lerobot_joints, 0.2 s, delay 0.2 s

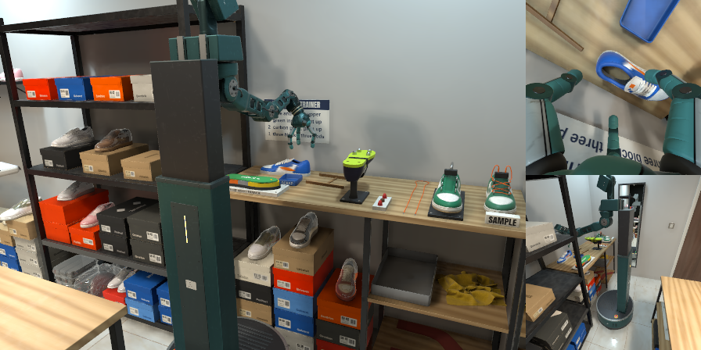R joints -2 64 42 -40 -99 -102, 670 -53 156, 0 0 -100, -9 100 0, 103, tips 0 -60 153, 52 30 152, -52 30 153. Torso joints 699. Base. Camera -1141 -853 559, 84 47 -27, 48 -87 -3
{"j1.pos": -1.6, "j2.pos": 63.5, "j3.pos": 41.7, "j4.pos": -40.4, "j5.pos": -99.4, "j6.pos": -102.2, "grip.pos": 70, "thumb_x.pos": 0.0, "thumb_y.pos": -59.5, "thumb_z.pos": 152.7, "index_x.pos": 51.8, "index_y.pos": 29.9, "index_z.pos": 152.4, "middle_x.pos": -52.0, "middle_y.pos": 30.0, "middle_z.pos": 152.7, "t1.pos": 699.1, "forward.pos": 0.0, "left.pos": 0.0, "turn_left.pos": 0.0}

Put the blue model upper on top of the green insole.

{"j1.pos": -1.6, "j2.pos": 63.8, "j3.pos": 42.1, "j4.pos": -40.5, "j5.pos": -99.9, "j6.pos": -102.7, "grip.pos": 70, "thumb_x.pos": 0.0, "thumb_y.pos": -59.8, "thumb_z.pos": 152.7, "index_x.pos": 52.2, "index_y.pos": 30.0, "index_z.pos": 152.4, "middle_x.pos": -52.4, "middle_y.pos": 30.1, "middle_z.pos": 152.7, "t1.pos": 660.9, "forward.pos": 0.0, "left.pos": 0.0, "turn_left.pos": 0.0}
